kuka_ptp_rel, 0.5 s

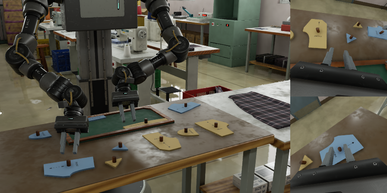R joints 40 24 -69 68 6 -58 -99, 687 -273 56, 70 -27 -66, -37 -93 0, 32. L joints 46 11 -104 90 19 -74 -99, 522 -7 71, 74 -8 -67, -11 -99 1, 32. Torso joints 887. Camera 1723 -382 563, -89 33 -30, 35 94 -1

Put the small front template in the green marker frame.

L: PTP_REL {A1 -1.84, A2 -5.17, A3 7.01, A4 -10.86, A5 2.10, A6 -9.45, A7 4.73}
